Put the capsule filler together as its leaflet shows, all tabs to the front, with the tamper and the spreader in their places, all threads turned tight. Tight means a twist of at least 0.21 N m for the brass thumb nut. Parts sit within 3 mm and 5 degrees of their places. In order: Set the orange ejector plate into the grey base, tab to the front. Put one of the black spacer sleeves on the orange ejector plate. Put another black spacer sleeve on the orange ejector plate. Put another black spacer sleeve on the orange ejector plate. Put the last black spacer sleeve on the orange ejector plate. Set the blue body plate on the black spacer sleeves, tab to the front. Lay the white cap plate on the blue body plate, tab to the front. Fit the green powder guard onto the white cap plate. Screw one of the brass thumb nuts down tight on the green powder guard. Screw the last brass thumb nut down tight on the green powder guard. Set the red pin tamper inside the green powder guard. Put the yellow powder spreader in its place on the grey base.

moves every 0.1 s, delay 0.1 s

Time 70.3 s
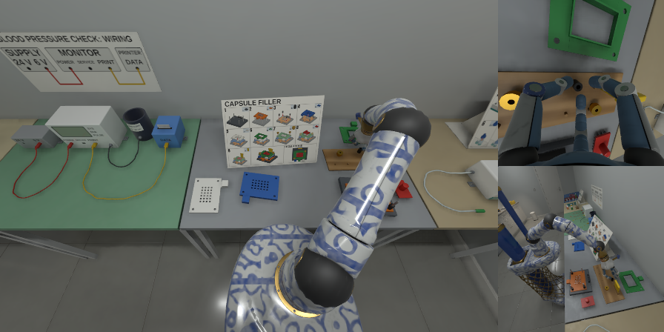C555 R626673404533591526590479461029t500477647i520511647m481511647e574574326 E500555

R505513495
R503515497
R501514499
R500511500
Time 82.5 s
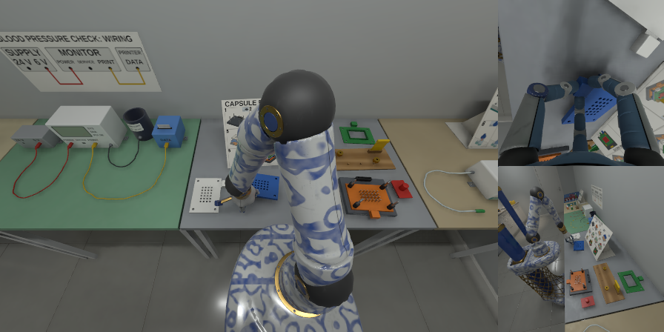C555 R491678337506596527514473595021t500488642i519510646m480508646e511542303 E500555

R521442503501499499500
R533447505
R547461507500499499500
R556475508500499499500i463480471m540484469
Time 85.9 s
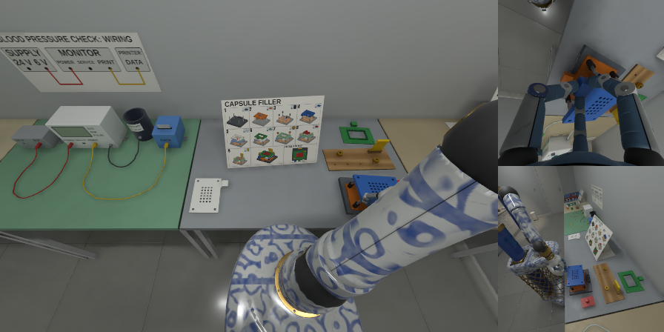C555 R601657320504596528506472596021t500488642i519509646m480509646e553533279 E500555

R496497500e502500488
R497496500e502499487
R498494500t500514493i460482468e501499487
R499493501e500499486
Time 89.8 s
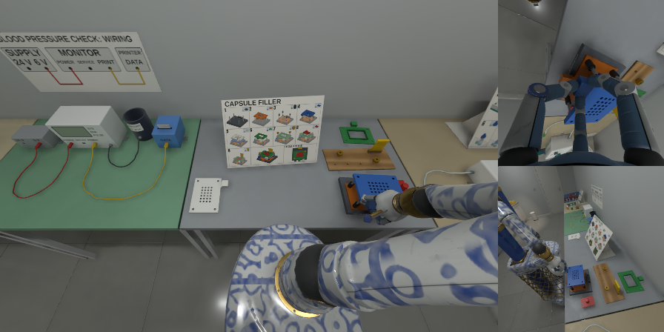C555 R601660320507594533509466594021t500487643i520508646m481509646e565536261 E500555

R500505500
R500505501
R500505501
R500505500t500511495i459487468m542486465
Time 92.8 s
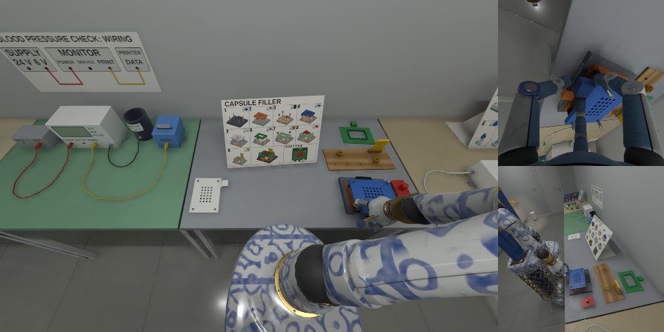C555 R601670320507594534509466594042t500473646i527515646m475514646e575541265 E500555

R500480500i498500500
R488472504499501501500t500499500
R470470510498503502500
R452479516496504503500
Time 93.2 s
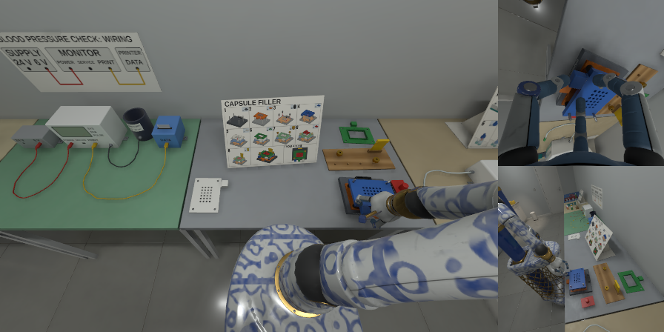C555 R598662321506594533511467594041t500472646i525515646m475514646e568537264 E500555

R440493519494505504500
R436504520493506506500
R435508522492508507500
R435509521492508508500
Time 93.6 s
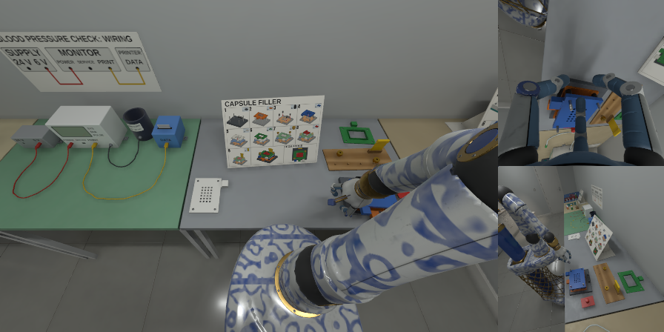C555 R574660328503597523520476595041t500472646i525515646m475514646e550532272 E500555

R434510521492508508500
R434511520492509509500
R435511520492509509500e505509532
R435511521492509509500
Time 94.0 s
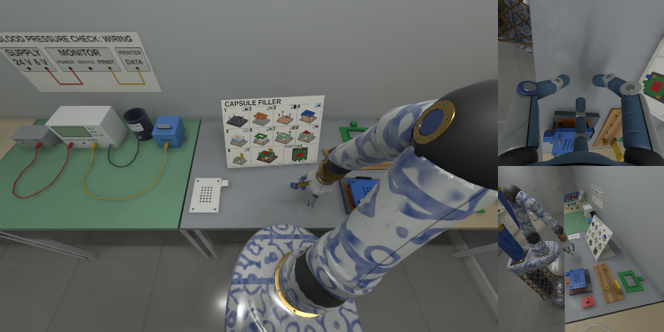C555 R547664336496599512534491593041t500471646i525515646m475514646e547533283 E500555

R435511521493508509500
R435511520494507509500
R435510520495507509500
R434510520496506507500
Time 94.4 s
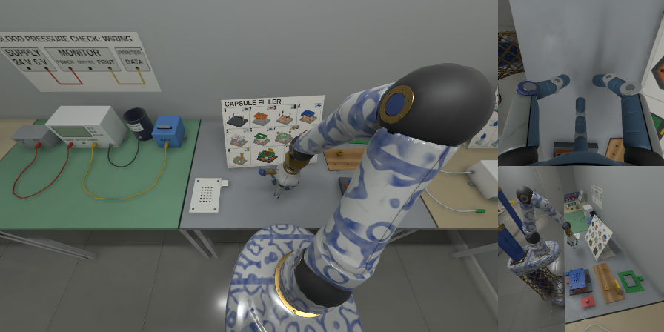C555 R520668344486599503545504589041t500471646i525515646m475514646e546537298 E500555

R435511520497504505500
R434511520499502504500
R435510519
R437509518
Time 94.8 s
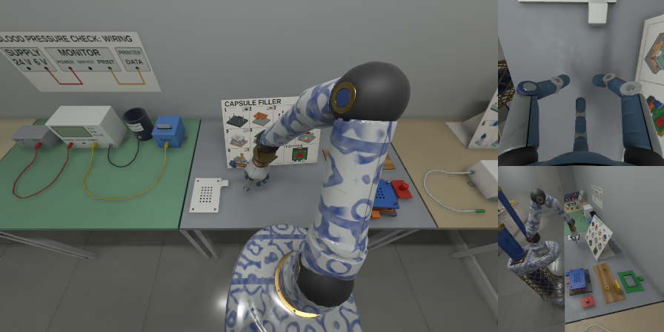C555 R493672352480598499549510587041t500471646i525515646m475514646e536544312 E500555

R443509517
R456507514e475516516
R469505510
R484502505
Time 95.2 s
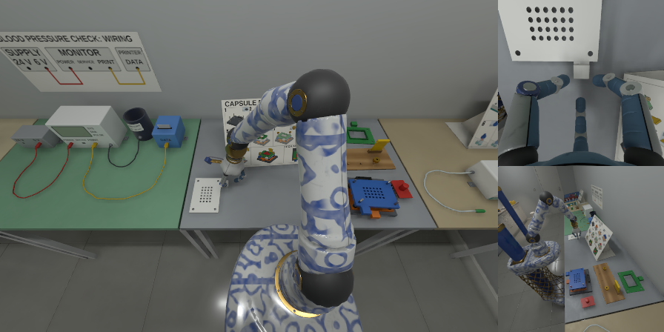C555 R472675358480598499549511587041t500471646i525515646m475514646e523551321 E500555

R494501502
hold
hold
R501500500
hold
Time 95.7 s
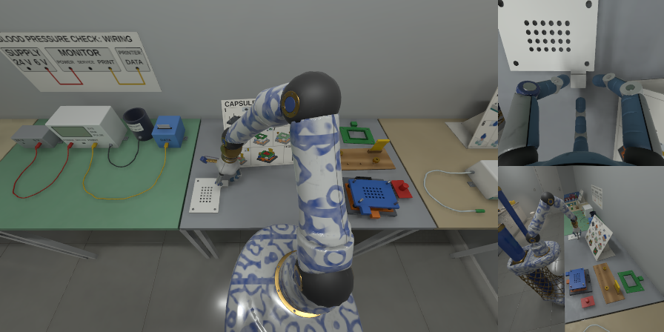C555 R469676359479598500549510587041t500471646i525515646m475514646e520553322 E500555

hold
R501501500
R503507498499501500500
R505513497498501500500
R504516498
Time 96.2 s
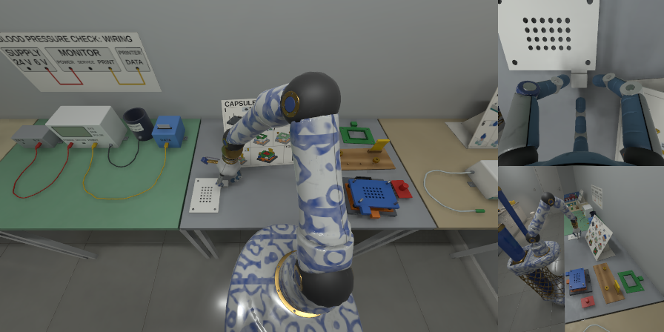C555 R470678358479598499550511586041t500471646i525515646m475514646e520553323 E500555

R501516499
R500510499
R500504500
hold
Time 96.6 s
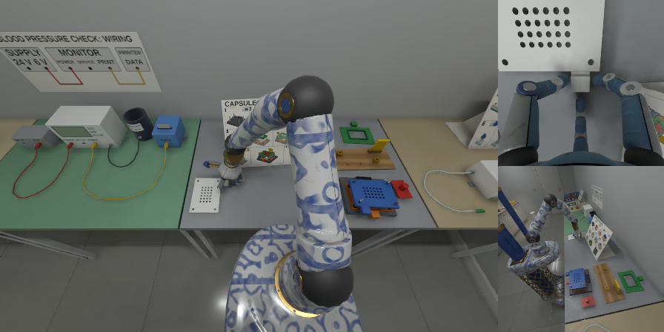C555 R471683358479598498550512586041t500471646i525515646m475514646e520557326 E500555

hold
R500500500
R500501500
hold
hold
Rm500501501
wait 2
Rt500505500i496497500m504498500
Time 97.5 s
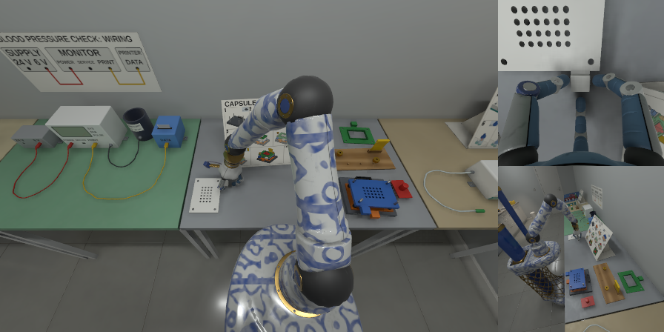C555 R470683358479598499550512586041t500471646i525515646m475514646e519557326 E500555

Rt500510500i491495500m509496500
Rt500503499i495497498m505497498
Rt500511494i484491491m516491491
Rt500522487i472482480m526485481
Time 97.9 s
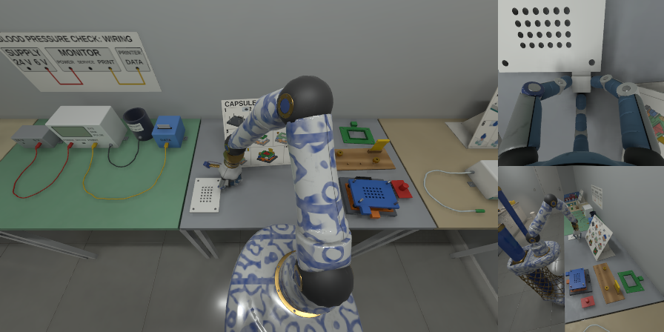C555 R470683358479598499550512586030t500476646i520513646m482510645e519557326 E500555

Rt500528483i467479474m529483477
R501499500498500503500i469477475m522487483
R502498500496500507500t500521489i475480482m516491489
R502490501496500508500t500519491i478481485m514492492
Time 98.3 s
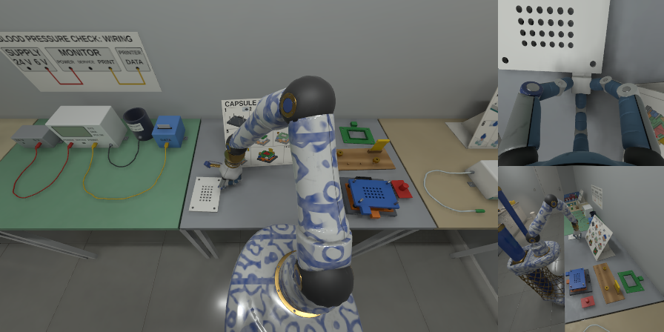C555 R471683358477597497549515586021t500478644i517513644m490506640e521557327 E500555

R502479500498501505500
R514473497500504502500t500519491i479481486m513493493
R536471491500508501500t500520490i478480485m514493492
R556474487499513501500t500523488i475479481m517491489
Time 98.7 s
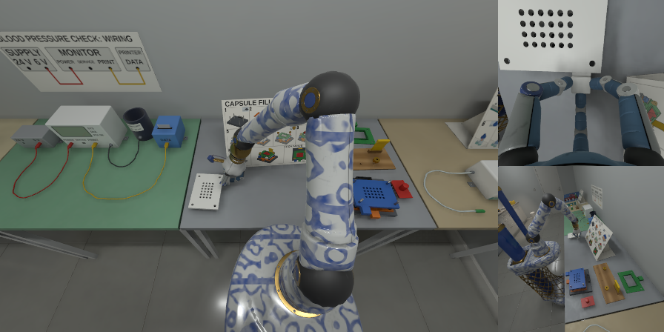C555 R475675357471596496552519584022t500477645i518513645m490505641e529554325 E500555

R564479485499516501500t500526485i471477477m520489486
R564485484499517500500t500528484i470476475m521489484
R566488484500519500500e532482462
R566490484500521500500
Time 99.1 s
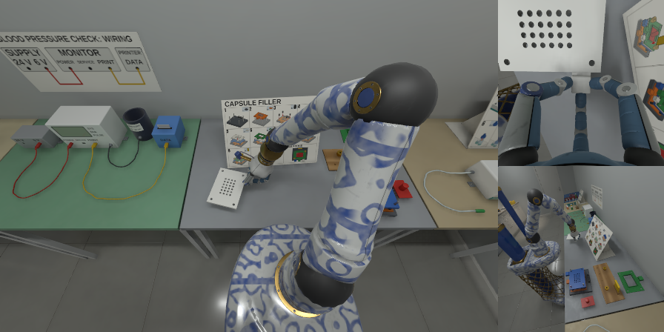C555 R500667351471596503569519570021t500477645i518512645m491505641e543543310 E500555

R566490484500523500500
R566490484499524500500
R566490484499524500500t500527484i471475475
R567490484499524500500
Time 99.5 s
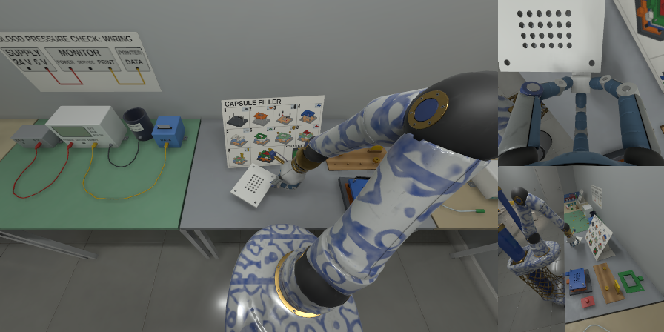C555 R527663345473595513588519544021t500477645i519512645m491505641e552537294 E500555

R566490484500525500500
R565490484500525500500
R565490484500525500500
R566490484500525499500t500528483i471474474m520489485
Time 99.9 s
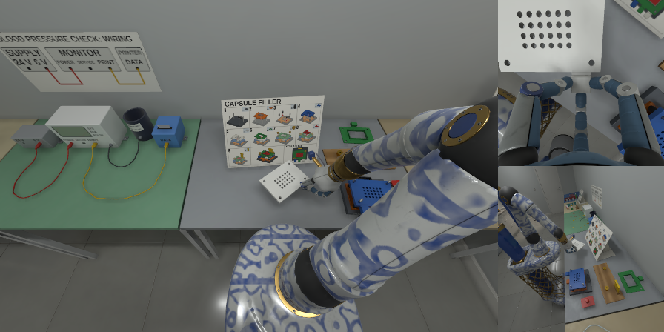C555 R554659339479595522598519510021t500477645i519512645m491505640e553534281 E500555

R566490484499524499500
R566490484499523500500e511502489
R566491485500522500500
R567491484500521499500m519490486
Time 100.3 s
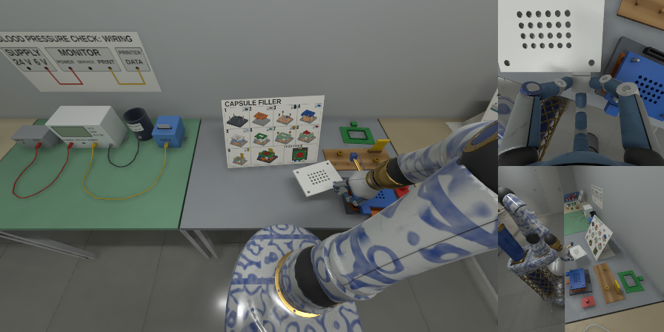C555 R581655332487596527595519477021t500477645i519512645m491505640e555533275 E500555

R566492485500519499500
R564496486500517499500
R559500486500514499500
R546505489500510499500
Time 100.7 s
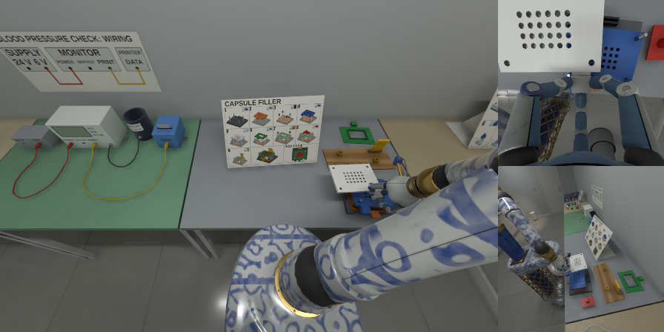C555 R608653326495596529587518453021t500477645i519512645m491505640e563536273 E500555

R528509494500506499500t500529483i471473474m518490487
R513508498
R505504500500501500500
hold
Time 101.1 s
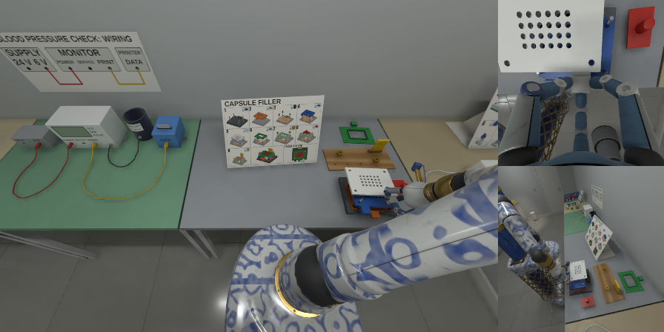C555 R619656324498596529583518447021t500477645i519512645m491505640e571539274 E500555

hold
R499499500501500500500
Rt501529482i471473473m517490488
hold
hold
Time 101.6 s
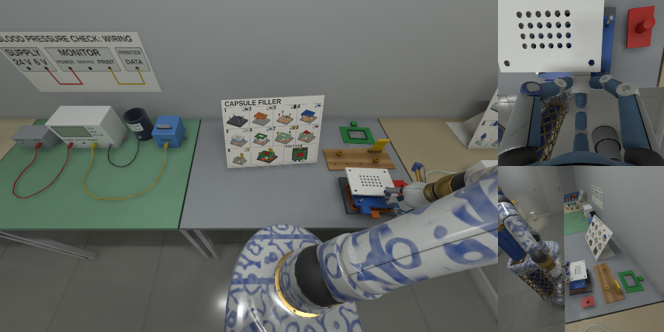C555 R619656324498596529583518447021t500477645i519511645m491505640e571539274 E500555

R505501497
R509503493
R512505490500501500500i471472473m516491489e510505495
R513504490e510505495
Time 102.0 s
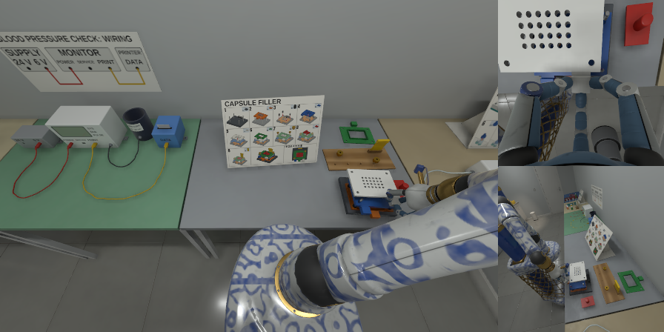C555 R621657322498596529583518447021t500477645i519511645m491505640e572540274 E500555

R512504491499500500500e509505496
R510503493
R506501495
hold
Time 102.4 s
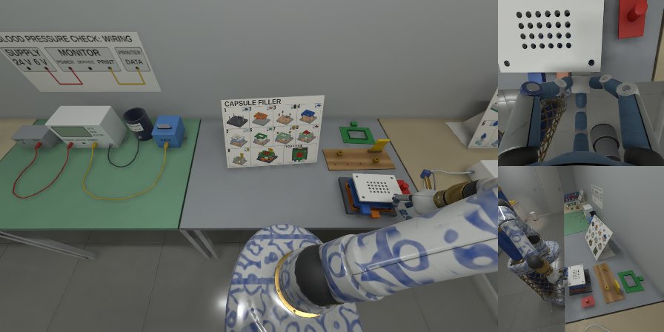C555 R626659319498596528583517446021t500477645i519511645m491505640e576542272 E500555

hold
Rt501530482i471471472m515491490
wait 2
Rt501529482
hold
Rt501529482m514492491
hold
R500500500
R500501500501501500500
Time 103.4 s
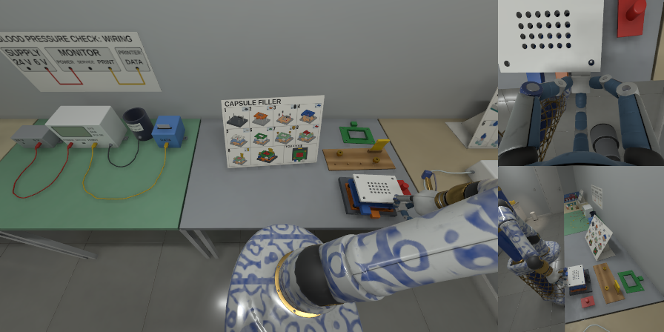C555 R626659318498596528583517446021t500477645i519511645m491505640e576542272 E500555

R500502499
R500503499
R500505500501500500500
R501505501t501529482i471470472m513492492
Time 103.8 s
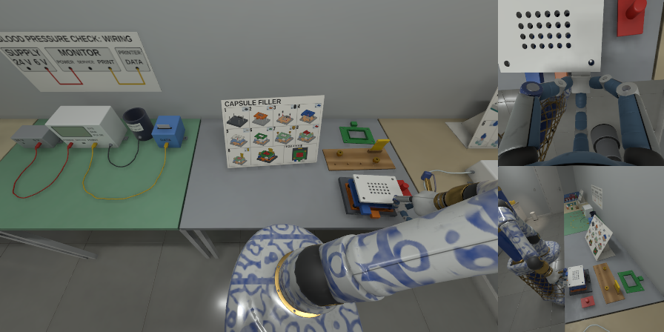C555 R626660318499596528582517445021t500477645i519511645m491505640e577543272 E500555

R501505501
R500505500
R499506500t501528483i472470472m512493492
R500505500
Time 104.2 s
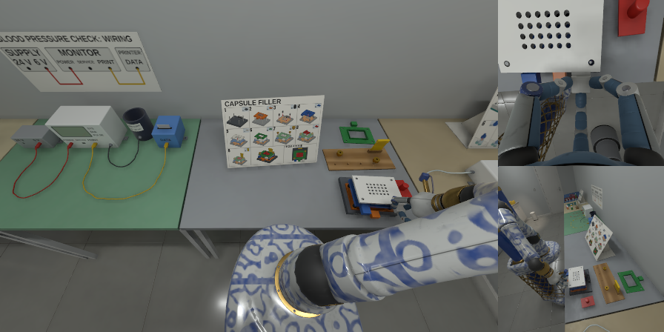C555 R626662318499596529582517446021t500477645i519511645m491505641e578544272 E500555

R500505500
R500505500t501529482
R500505500
R500506500
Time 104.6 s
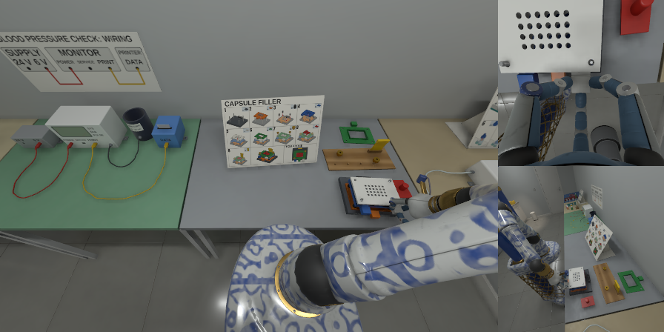C555 R626665318499596529582517446021t500477645i519511645m491505640e580545272 E500555

R500506500t501529482m511493493
hold
hold
Rt501528483m510493494
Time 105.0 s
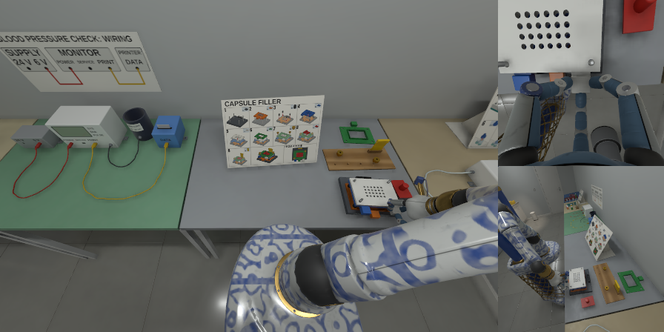C555 R626667319499596529582517446021t500477645i519511645m491505640e582546272 E500555

hold
R500500500t501525486i471476475m509494495
Rt500511495i487489493m504498498
Rt500499500i500500501m500501500
Rt500499500i501500500m499501500
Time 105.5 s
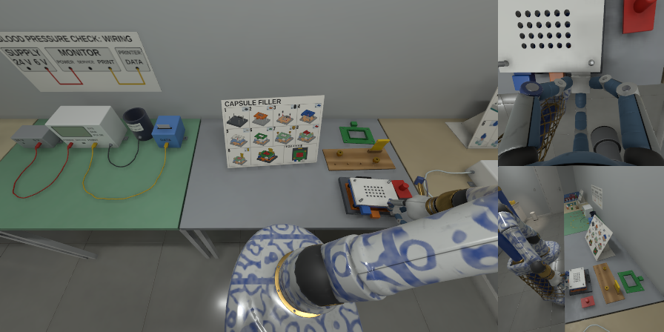C555 R626667319499596529582517446022t500477645i519511645m490505641e582546272 E500555

Rt500499500i502500500m499501500
Rt500499499i502500499m498501500
Rt500497500i503501500m497502501
Rt500497500i503501500
Rt500498500m498501500
Rt500499501m492505503
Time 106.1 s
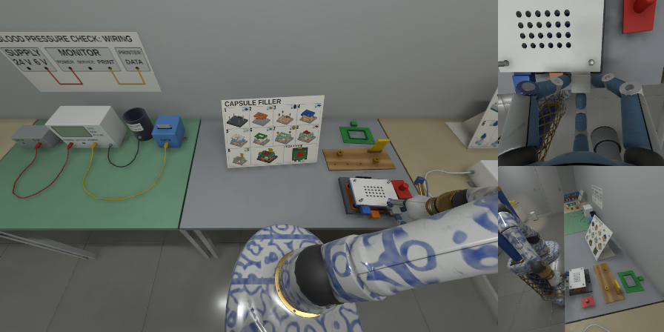C555 R626667319499596529582518446030t500472645i523513645m487507641e582546272 E500555

Rt500499501i502501501m490506504
R500494500t500499501m490506504
R500486500t500499501i502501501m493504503
R500477500t500499500
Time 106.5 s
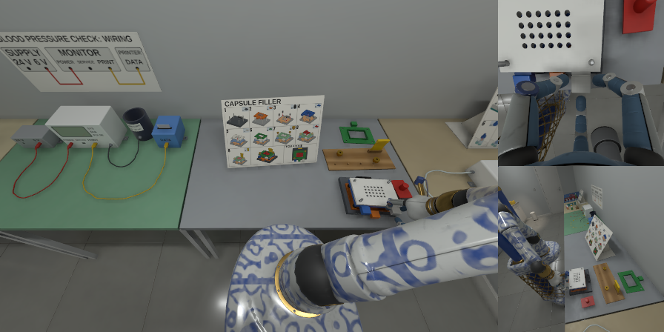C555 R626667319499596529582518446040t500470646i525514646m478513645e581546272 E500555

R499471500t500499500m497502500
R500474500i501501500m498501500
R500482500
R500492500
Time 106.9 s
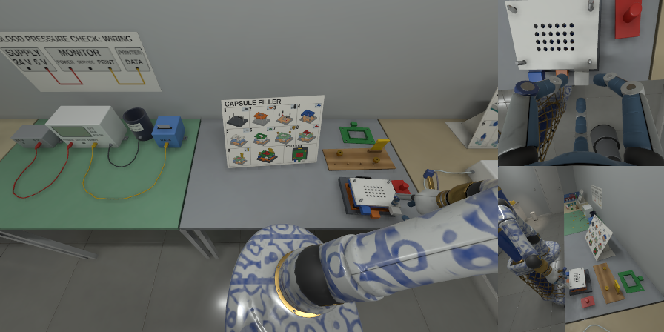C555 R626656319499596529582517446045t500469646i526515646m474515646e575541272 E500555

hold
hold
hold
B505495500
B514485500
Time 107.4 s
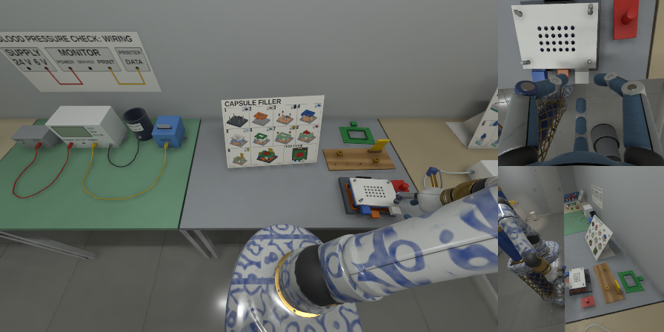C555 R626654319499596529582518446046t500469646i527516646m473515646e573540272 E500555

B525473501
B533463501
B537459501
B536460500
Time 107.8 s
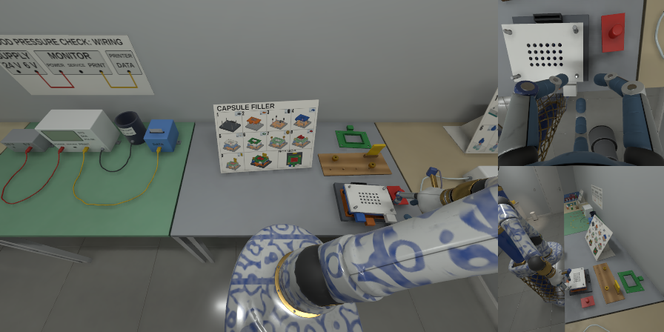C555 R626654319499596529582518446046t500469646i527516646m473515646e573540272 E500555

B531465500
R500499500 B522475500
B511488500
hold
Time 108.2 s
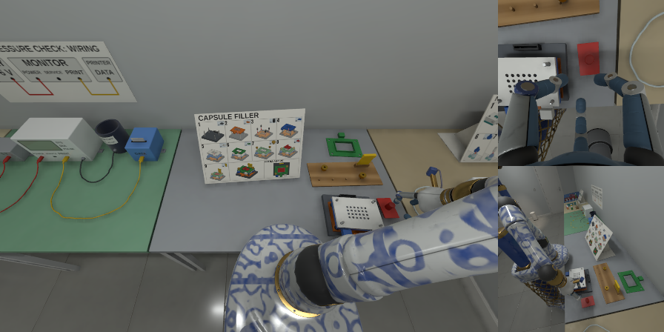C555 R626655318498596529582518446046t500469646i527516646m473515646e573540271 E500555

hold
hold
hold
R500500500
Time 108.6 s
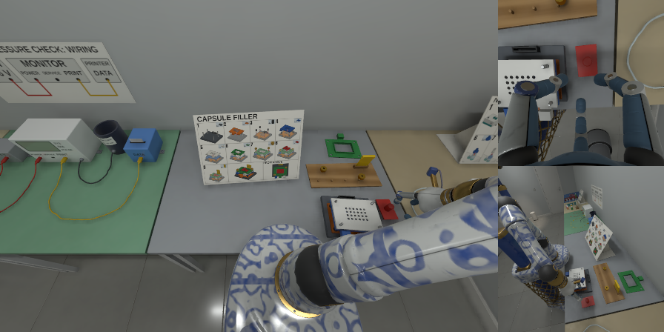C555 R626654319499596529582518446046t500469646i527516646m473515646e573540272 E500555

hold
hold
hold
R498500512500501501500
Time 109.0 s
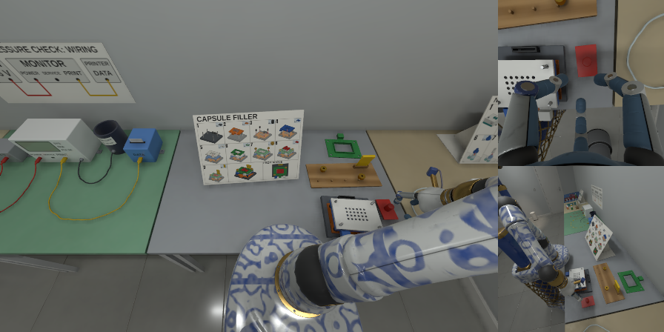C555 R626654318499596529582518446046t500469646i527516646m473515646e573540271 E500555

R497499525501504502500t500507498i491495497m509495497
R495499544501507504500t500502500i499499500m501499500
R492499558502510506500t500506499i492496498m508496498
R491499565503513507500t500514495i483490492m517490492
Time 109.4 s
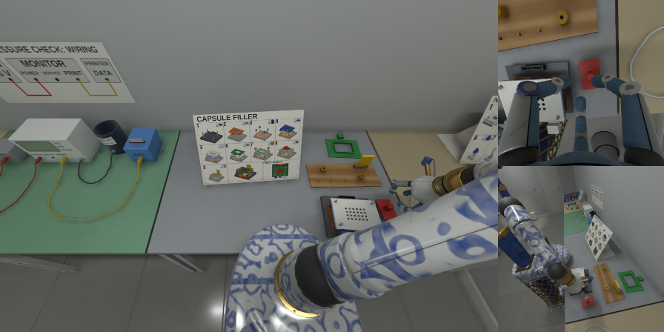C555 R624654332497595530577522440038t500473646i523513645m477513645e575542276 E500555

R491500566504515508500t500498501i502501501m497502501
R491499566505517508500m492505503
R491499566506518508500e508515527
R491499566507519509500
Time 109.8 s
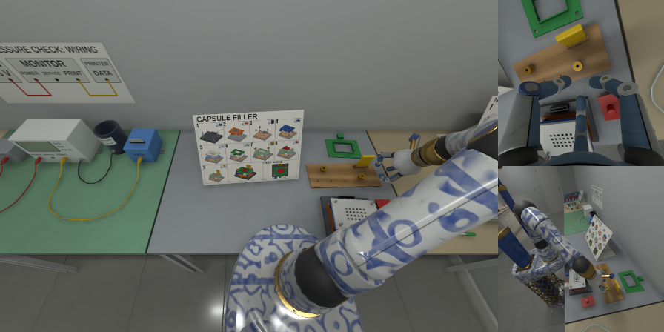C555 R621654359493593536559533426036t500473646i522513646m478513646e577547289 E500555

R491499566508519509500
R491500567509519508500
R491500566510519507500
R491502565510519506500
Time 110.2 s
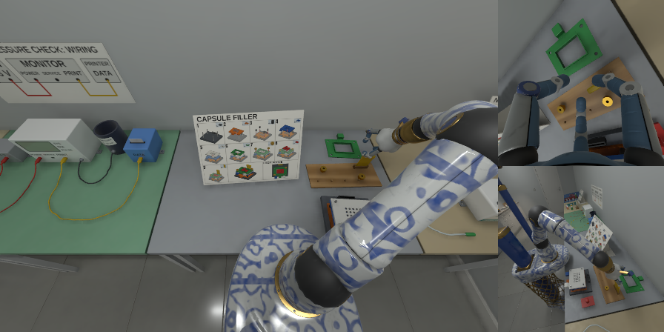C555 R617654387492588547533546418041t500471647i524514646m476514646e579554301 E500555

R491506565510518506500
R491514563509517505500
R491522559509515504500
R493532547508513503500
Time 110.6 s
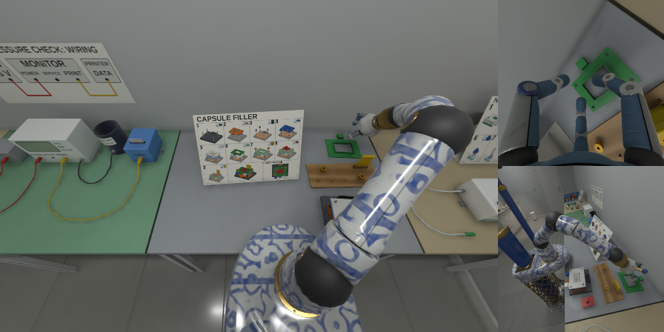C555 R613658413498582558508558419041t500471647i524514646m476514646e578564315 E500555

R496539533507510502500
R499534517505507501500
R501523507503505500500
R501511501
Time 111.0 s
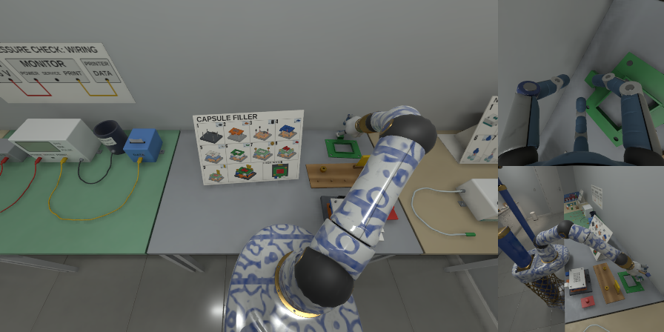C555 R611671426503577564496564423041t500471647i524514646m476514646e578577325 E500555

hold
hold
hold
hold
R502504504
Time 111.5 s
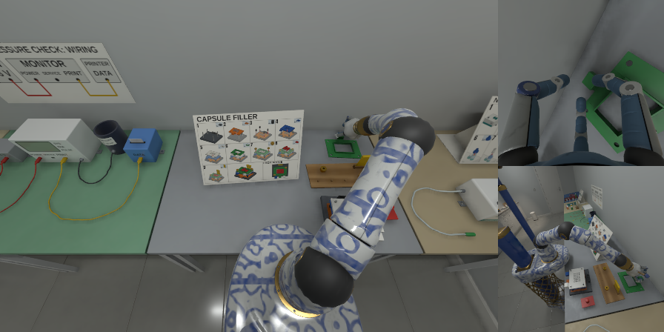C555 R611673426504577564495564424041t500471647i524514646m476514646e579579326 E500555

R503509508
R502515509
R501517506
R500517502
